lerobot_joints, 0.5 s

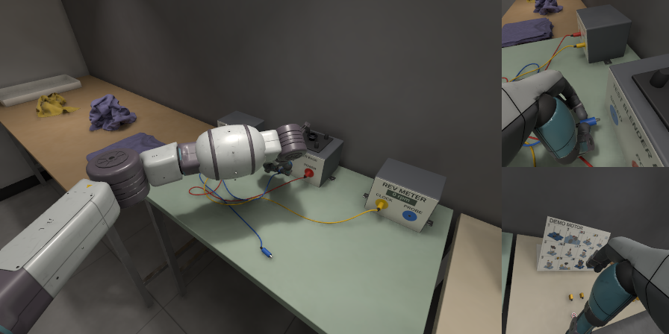R joints 154 57 -80 100 75 -111 68, 714 -366 1269, 0 0 -100, 82 -57 0, 119, tips 21 -14 152, 30 130 154, 6 130 155. L joints 123 36 -87 73 53 -96 139, 976 308 903, 41 -13 -91, 7 -98 17, 0, tips 24 -42 133, 27 -70 136, 9 -56 79. Torso joints 309. Base. Camera 340 -84 1485, 61 51 -60, 63 -77 -1
{"right_j1.pos": 153.9, "right_j2.pos": 56.8, "right_j3.pos": -80.4, "right_j4.pos": 100.3, "right_j5.pos": 74.5, "right_j6.pos": -110.7, "right_j7.pos": 68.3, "right_grip.pos": 100, "right_thumb_x.pos": 21.3, "right_thumb_y.pos": -13.6, "right_thumb_z.pos": 151.9, "right_index_x.pos": 29.9, "right_index_y.pos": 129.6, "right_index_z.pos": 153.6, "right_middle_x.pos": 5.7, "right_middle_y.pos": 130.3, "right_middle_z.pos": 154.5, "left_j1.pos": 122.7, "left_j2.pos": 35.6, "left_j3.pos": -86.5, "left_j4.pos": 73.5, "left_j5.pos": 53.3, "left_j6.pos": -95.8, "left_j7.pos": 138.9, "left_grip.pos": 0, "left_thumb_x.pos": 24.4, "left_thumb_y.pos": -42.2, "left_thumb_z.pos": 133.5, "left_index_x.pos": 27.1, "left_index_y.pos": -69.5, "left_index_z.pos": 136.1, "left_middle_x.pos": 8.7, "left_middle_y.pos": -55.9, "left_middle_z.pos": 78.6, "t1.pos": 309.0, "forward.pos": 0.0, "left.pos": 0.0, "turn_left.pos": 0.0}

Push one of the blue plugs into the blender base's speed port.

{"right_j1.pos": 153.9, "right_j2.pos": 56.8, "right_j3.pos": -80.4, "right_j4.pos": 100.3, "right_j5.pos": 74.5, "right_j6.pos": -110.7, "right_j7.pos": 68.3, "right_grip.pos": 100, "right_thumb_x.pos": 21.2, "right_thumb_y.pos": -13.5, "right_thumb_z.pos": 151.9, "right_index_x.pos": 30.0, "right_index_y.pos": 129.5, "right_index_z.pos": 153.6, "right_middle_x.pos": 5.7, "right_middle_y.pos": 130.2, "right_middle_z.pos": 154.5, "left_j1.pos": 122.7, "left_j2.pos": 34.9, "left_j3.pos": -86.2, "left_j4.pos": 71.0, "left_j5.pos": 52.5, "left_j6.pos": -93.6, "left_j7.pos": 136.2, "left_grip.pos": 0, "left_thumb_x.pos": 24.5, "left_thumb_y.pos": -46.4, "left_thumb_z.pos": 131.5, "left_index_x.pos": 28.1, "left_index_y.pos": -64.5, "left_index_z.pos": 133.2, "left_middle_x.pos": 8.7, "left_middle_y.pos": -55.1, "left_middle_z.pos": 80.0, "t1.pos": 309.0, "forward.pos": 0.1, "left.pos": 0.0, "turn_left.pos": 0.0}
